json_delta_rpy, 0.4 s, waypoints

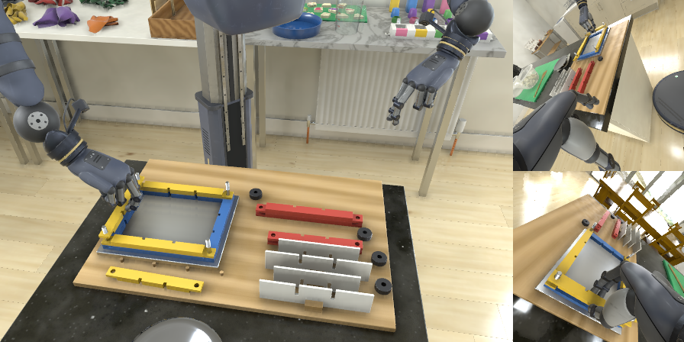R 259 -456 64, 0 3 -100, 71 70 2, 14, tips 15 31 124, 23 60 125, 7 60 125, -10 42 57, -20 38 54. L 439 180 147, 0 0 -100, 5 100 0, 96, tips 15 12 123, 24 -105 124, 6 -106 125, -10 -40 67, -21 -39 60. Base. Camera 930 -574 635, -65 43 -62, 56 83 -2

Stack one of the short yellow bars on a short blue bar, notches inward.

{"right": {"position": {"x": -0.2, "y": 0.8, "z": -2.4}, "grip": 0.00, "thumb": {"thumb_x": 3.3, "thumb_y": 26.7, "thumb_z": -10.0}, "index": {"index_x": -2.1, "index_y": -14.3, "index_z": -5.5}, "middle": {"middle_x": -0.8, "middle_y": -11.1, "middle_z": -5.1}, "ring": {"ring_x": -0.2, "ring_y": 0.3, "ring_z": -0.7}, "little": {"little_x": 0.9, "little_y": 0.0, "little_z": 0.5}}, "left": {"position": {"x": 0.3, "y": -0.4, "z": 0.0}, "thumb": {"thumb_x": -0.1, "thumb_y": -0.3, "thumb_z": 0.1}, "index": {"index_x": -0.4, "index_y": -0.1, "index_z": 0.0}, "middle": {"middle_x": -0.5, "middle_y": 0.0, "middle_z": 0.0}, "ring": {"ring_x": 0.0, "ring_y": 0.0, "ring_z": 0.2}, "little": {"little_x": 0.4, "little_y": 0.0, "little_z": -0.2}}}
